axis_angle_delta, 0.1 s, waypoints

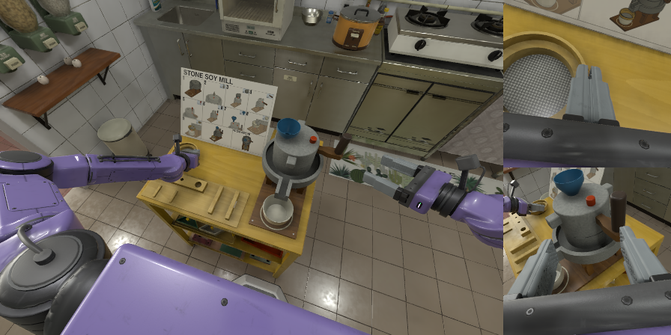R 477 -188 309, 51 80 -31, 84 -54 0, 70. L 558 416 37, 79 9 -60, 11 -99 0, 2. Base. Head 18 56. Camera 118 22 725, 53 17 -83, 31 -95 0

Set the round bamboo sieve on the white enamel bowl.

right position: 0.0 0.1 0.0; rotation: -0.64 0.57 0.51 0.6
left position: -1.3 -2.5 5.0; rotation: 0.23 -0.65 -0.72 0.7; gripper: 0.0
base: 0.0 0.0 0.0
head: -1.0 -0.1
